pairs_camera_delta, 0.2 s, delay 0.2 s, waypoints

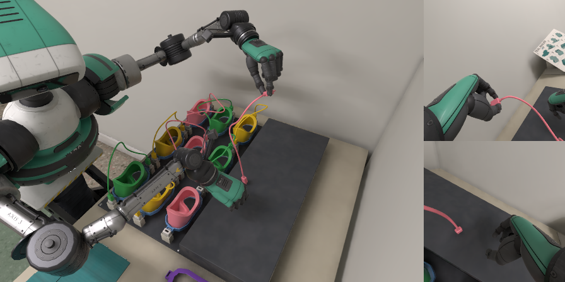R 63 166 849, 11 53 84, 90 30 -31, 17, tips 15 25 125, 15 69 125, 6 43 74, -10 40 66, -21 39 60. L 141 -131 747, 24 93 27, -43 -14 89, 3, tips 15 -34 124, 16 -60 126, 6 -45 63, -10 -43 56, -22 -42 51. Base. Camera 740, 0 -74 -67

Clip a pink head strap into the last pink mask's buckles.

R: position x=+4 y=-5 z=+9 rotation rx=+0.1 ry=+0.2 rz=+0.0 grip=+1 thumb thumb_x=+0 thumb_y=+0 thumb_z=+0 index index_x=+0 index_y=+0 index_z=+0 middle middle_x=+0 middle_y=+1 middle_z=-1 ring ring_x=+0 ring_y=+0 ring_z=+0 little little_x=+0 little_y=+0 little_z=+0 | L: position x=+0 y=-1 z=+0 rotation rx=+0.2 ry=-0.6 rz=-0.4 grip=-3 thumb thumb_x=+1 thumb_y=-11 thumb_z=-4 index index_x=+1 index_y=+12 index_z=-4 middle middle_x=+0 middle_y=+1 middle_z=+1 ring ring_x=+0 ring_y=+1 ring_z=+0 little little_x=+0 little_y=+0 little_z=+0 | base forward=+0 left=+0 turn_left=+0.0
